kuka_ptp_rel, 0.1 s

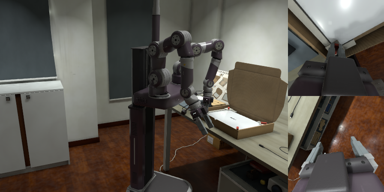R joints 16 -6 62 120 -12 -30 1, 369 -253 159, 56 -5 -83, -8 -100 1, 93. L joints 35 33 34 127 1 -14 -30, 235 309 59, -1 0 -100, 10 -100 0, 12. Torso joints 718. Base. Camera 596 -1422 662, -44 85 -27, 89 46 1

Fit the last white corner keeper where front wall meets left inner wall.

R: PTP_REL {A1 -0.04, A2 0.01, A3 0.01, A4 -0.02, A5 0.06, A6 0.00, A7 -0.02}
L: GRIP(23.1)
